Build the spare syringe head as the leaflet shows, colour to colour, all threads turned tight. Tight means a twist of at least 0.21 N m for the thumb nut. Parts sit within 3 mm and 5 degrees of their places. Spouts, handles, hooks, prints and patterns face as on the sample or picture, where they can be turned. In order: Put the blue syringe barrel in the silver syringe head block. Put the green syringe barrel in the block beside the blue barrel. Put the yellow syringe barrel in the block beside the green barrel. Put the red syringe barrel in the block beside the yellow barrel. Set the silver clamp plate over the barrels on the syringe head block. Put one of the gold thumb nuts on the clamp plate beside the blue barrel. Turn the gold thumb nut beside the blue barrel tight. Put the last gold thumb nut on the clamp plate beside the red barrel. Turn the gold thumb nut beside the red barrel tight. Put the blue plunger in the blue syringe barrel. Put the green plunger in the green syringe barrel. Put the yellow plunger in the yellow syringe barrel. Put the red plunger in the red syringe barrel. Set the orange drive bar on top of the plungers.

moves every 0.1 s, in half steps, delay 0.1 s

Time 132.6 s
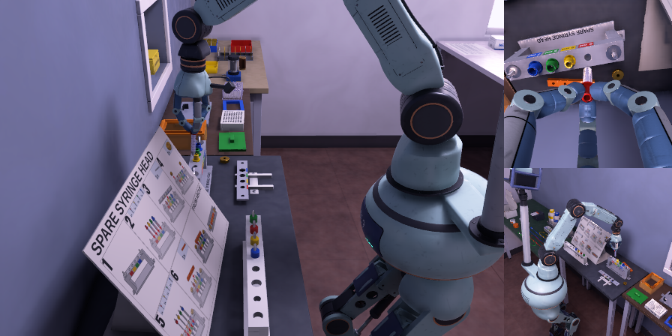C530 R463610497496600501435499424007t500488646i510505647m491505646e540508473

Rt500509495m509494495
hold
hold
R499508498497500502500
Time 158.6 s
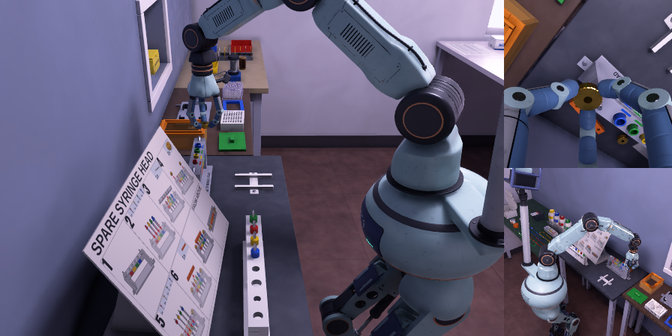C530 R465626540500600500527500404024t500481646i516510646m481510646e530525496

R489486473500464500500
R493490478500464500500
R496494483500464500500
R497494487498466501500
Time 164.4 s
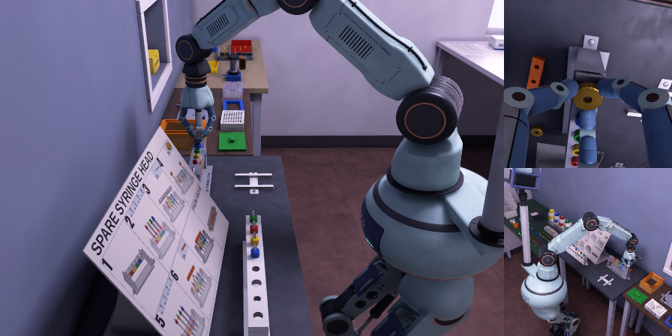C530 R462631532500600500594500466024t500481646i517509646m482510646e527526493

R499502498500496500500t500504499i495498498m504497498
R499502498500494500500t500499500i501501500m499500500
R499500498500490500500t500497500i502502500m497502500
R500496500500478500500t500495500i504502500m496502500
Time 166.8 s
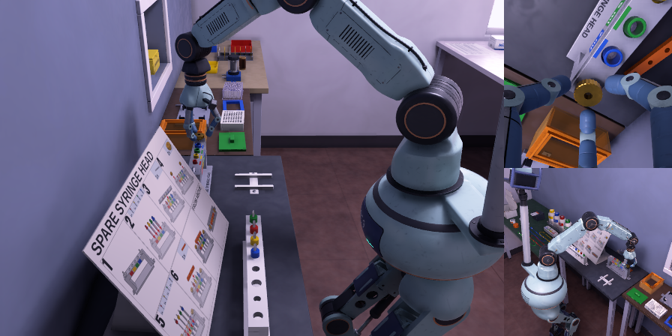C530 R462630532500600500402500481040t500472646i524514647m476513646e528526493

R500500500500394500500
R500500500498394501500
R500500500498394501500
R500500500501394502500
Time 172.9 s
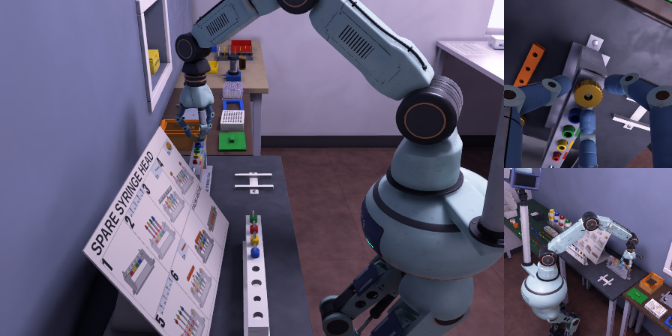C530 R462631532500600500600500496039t500473646i524514647m476513646e527526493

R502500499500392500500
R500500500498394501500
R500500500498392501500
R500500500500392500500
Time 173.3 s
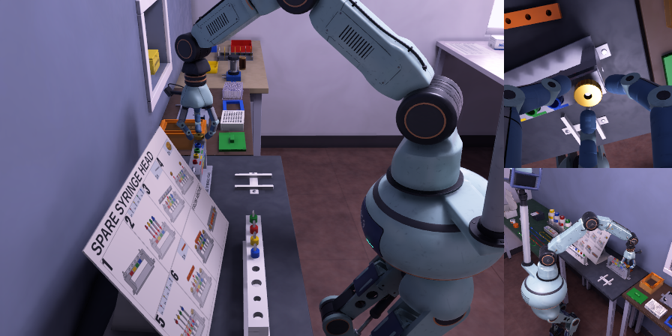C530 R462631532500600500572500569040t500472646i524514646m476514646e527526493

R500500500501392502500
R500500500498392501500
R500500500500392500500
R498500501500390500500
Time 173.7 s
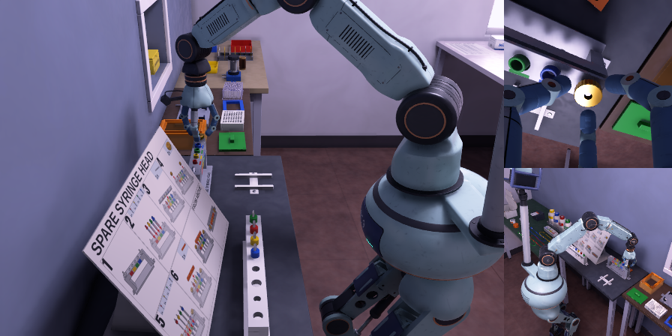C530 R462631532500600500499500600040t500472646i524514646m476514646e528526493

R500500500500392500500
R500500500498392501500
R500500500498392501500
R500500500500392500500
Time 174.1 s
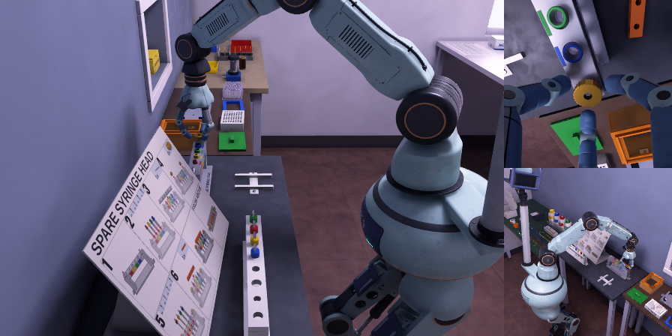C530 R462631532500600500426500567040t500472646i524514646m476514646e527526493

R500500500500394500500
R500500500500394500500
R500500500500392500500
R500500500500392500500
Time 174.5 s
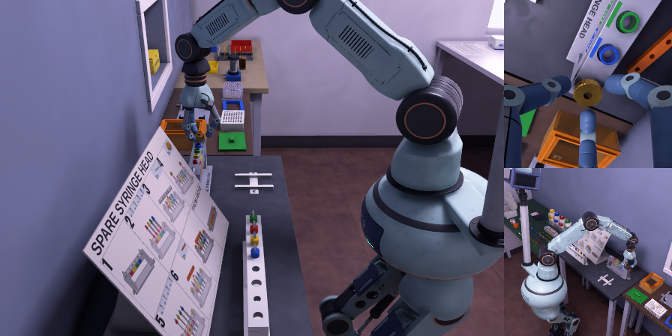C530 R462631532500600500400500492040t500472646i524514646m476514646e527526493

R500500500498394501500
R500500500498392501500
R500500500501394502500
R500500500501394502500
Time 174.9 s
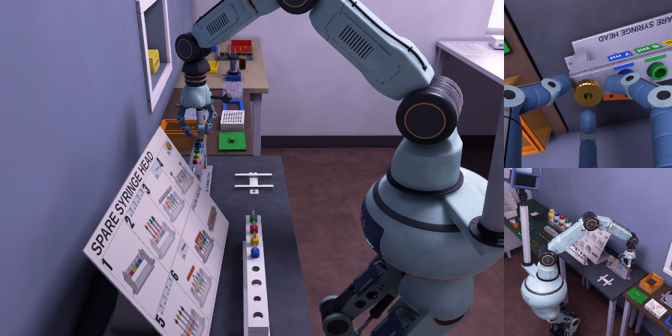C530 R462631532500600499438500422040t500472646i524514646m476514646e527526493

R500500500500390500500
R500500500500390500500
R500500500500392500500
R500500500500394500500
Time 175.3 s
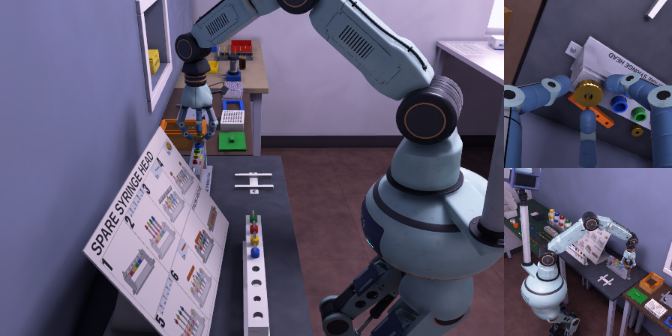C530 R462631532500600500515500401040t500472646i524514646m476514646e527526493

R500500500498402501500
R500500500498438501500
R500500500500478500500
hold
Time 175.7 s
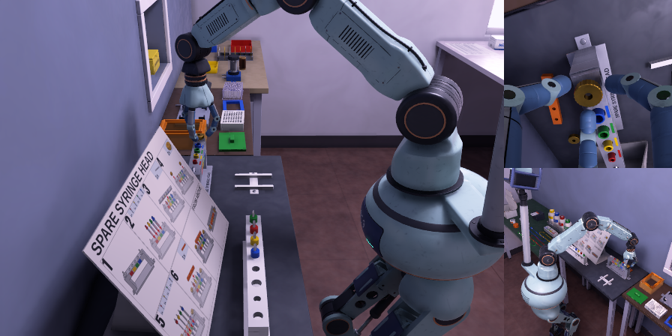C530 R462631532500600499573499431040t500472646i524514646m476514646e527526493

hold
R500504500t500504500i496498500m503498500
R500508500
R502508499t500504500i496498500m503498500
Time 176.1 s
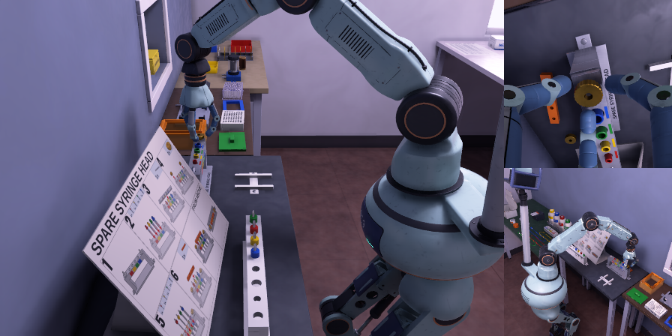C530 R462631532500600500574500432038t500473646i524514647m477513646e527526493

R500504500500504500500t500504500i496498500m503498500
R500500500501512502500t500504500i496498500m503498500
R500500500500524500500t500504500i496498500m503498500
R500500500500558500500t500499500i499499500m500501500
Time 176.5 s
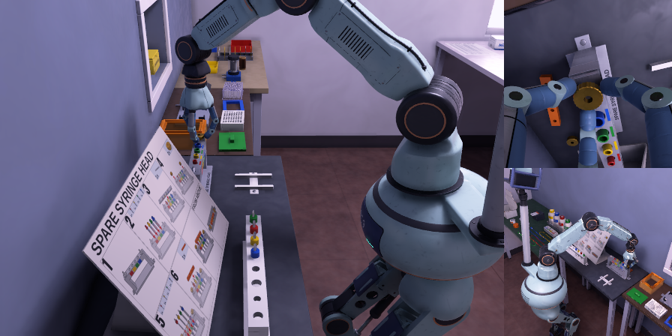C530 R462632532500600500571500429028t500478646i519511647m480511646e527526493

R500500500500592500500t500504498i493496497m505497498
R500500500500608500500t500510496i487493493m511493494
R500500500500608500500t500515493i480491489m518488490
R500498500500610500500
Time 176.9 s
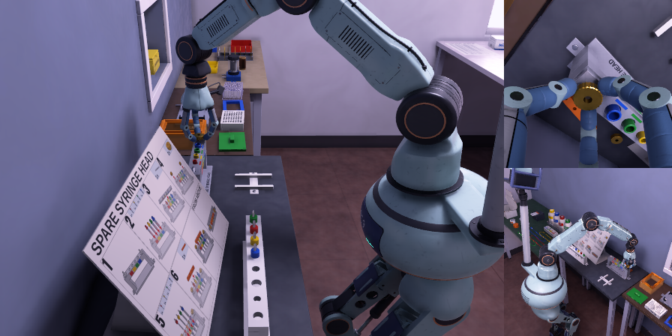C530 R462632532500600500518500402026t500479646i518509646m482511646e527526493

R499498498499610498500m516489491
R499498498499608498500
R500498500502610499500
R500498500502610499500
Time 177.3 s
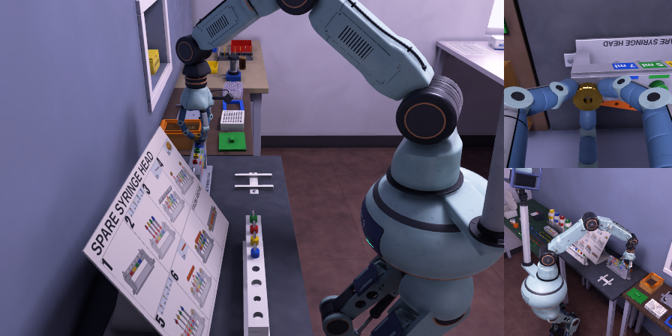C530 R462632532500600499440500420024t500480646i517509646m482510645e527526493

R498498501500610500500
R498498501500610500500
R500498500500610500500
R500498500500610500500
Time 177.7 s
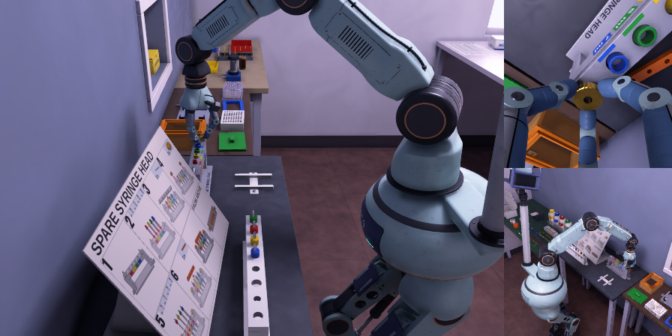C530 R462632532500600500400500490024t500480646i517509646m482510645e527526493

R500498500500608500500
R500498500500610500500
R500498500500612500500
R500498500500608500500
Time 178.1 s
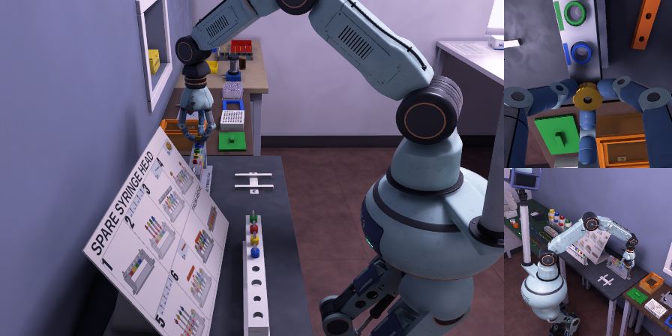C530 R462632532500600500426500567024t500480646i517510646m482510646e527526493

R500498500500608500500
R500498500500608500500
R500498500500608500500
R500498500500610500500
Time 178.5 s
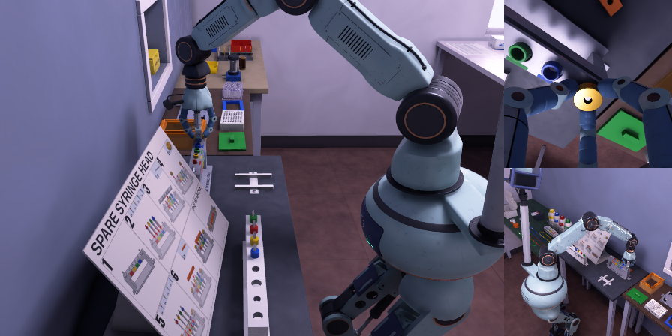C530 R462632532500600500499500600024t500480646i517510646m482510646e527526493

R500496500500610500500
R500496500500610500500
R500498500500612500500
R500498500500612500500
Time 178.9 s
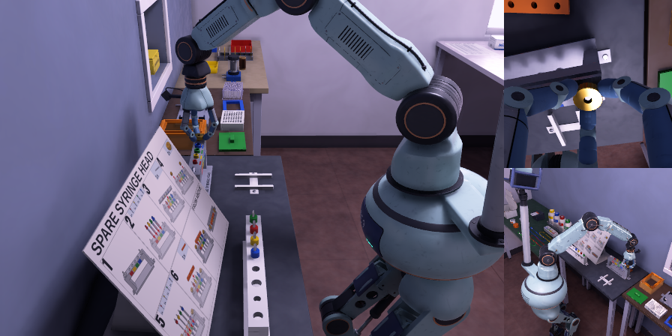C530 R462632532500600500573500569024t500480646i517510646m482510646e527526493

R500496500500610500500
R500496500500610500500
R500496500500600500500
R500496500500564500500
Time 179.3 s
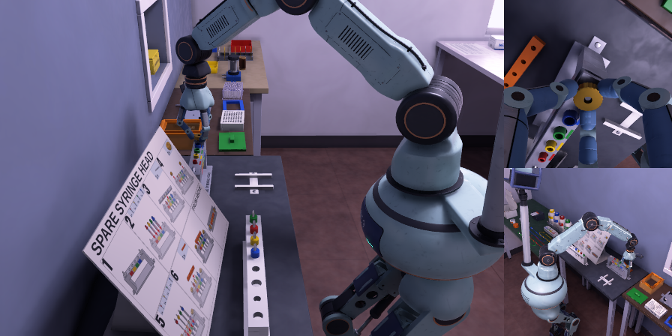C530 R462632532500600500600500492024t500480646i517510646m482510646e527526493

hold
Rt500508496i488495494m510492494
R499496498500500500500
hold
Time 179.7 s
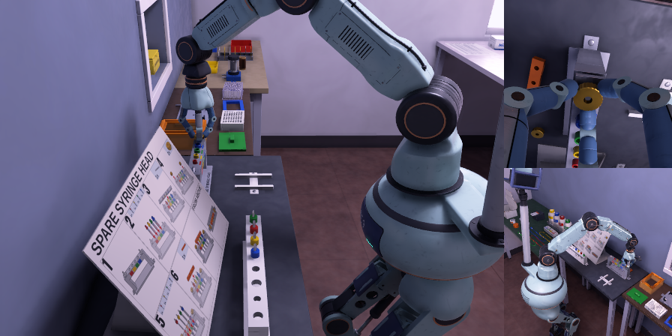C530 R462632532500600500594500465024t500480646i517510646m482510646e527526493

Rt500507498i491495496m508494496
Rt500502499i497498499m503498499
R500498500500498500500t500499500i501500500m499501500
R500498500500494500500t500497500i502501500m497502500
R502498499500490500500t500495500i504502500m496502500
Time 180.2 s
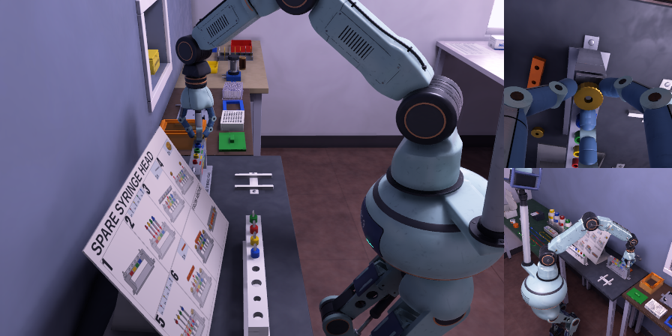C530 R462632532500600500594500466028t500479646i519511647m480511646e527526493

R502496499500480500500
R500494500500464500500i503502500
R500496500500434500500t500498500i503502500
R500498500500406500500i502501500m499501500
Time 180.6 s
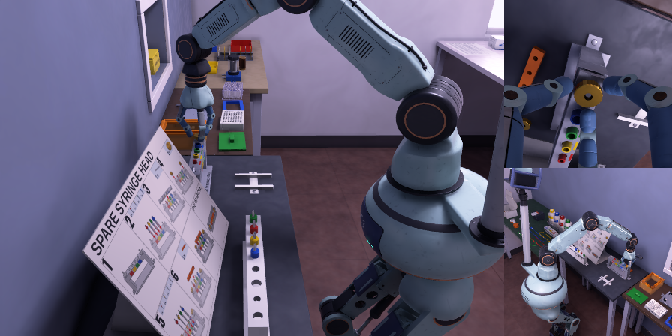C530 R462631532500600500599500487036t500474646i522513647m477513646e527526493

R500500500500394500500t500498501
R500500500500394500500
R500500500500394500500
R500500500500394500500
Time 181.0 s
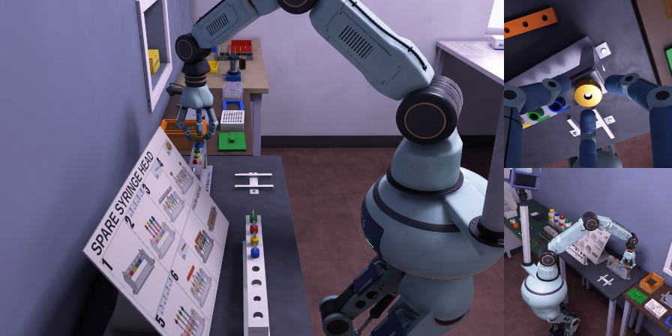C530 R462631532500600500578500562039t500472647i524514647m476514646e527526493

R500500500498394501500
R500500500498392501500
R500500500500392500500
R500500500500392500500
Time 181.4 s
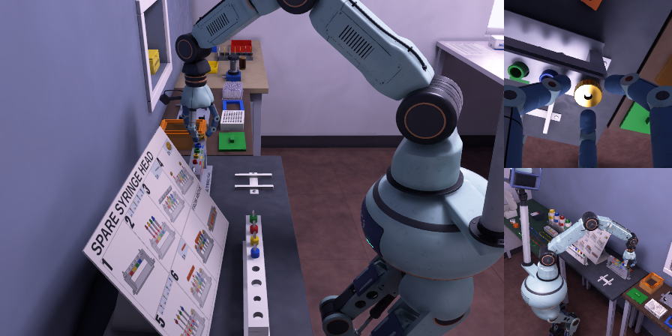C530 R462631532500600500509500600039t500472647i524514647m476514646e527526493

R500500500500394500500
R500500500500392500500
R500500500498394501500
R500500500498392501500
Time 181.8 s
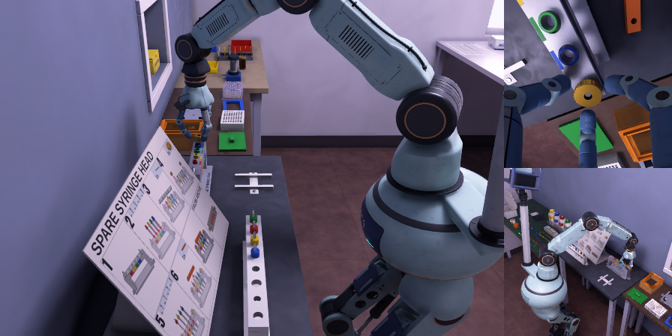C530 R462631532500600500434500575039t500472647i524514647m476514646e527526493

R500500500500392500500
R500500500500392500500
R500500500500394500500
R500500500500392500500
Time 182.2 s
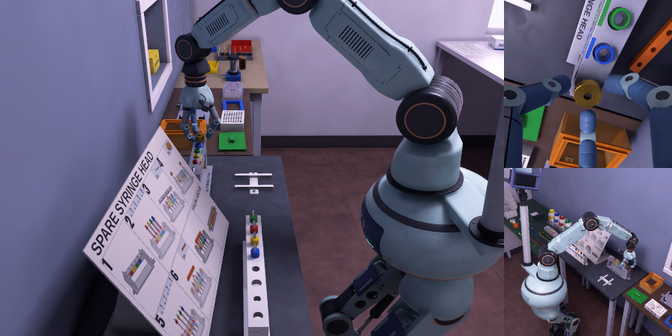C530 R462631532500600500400500504039t500472647i524514647m476514646e527526493

R500500500498390501500
R500500500498392501500
R500500500501394502500
R500500500501392502500
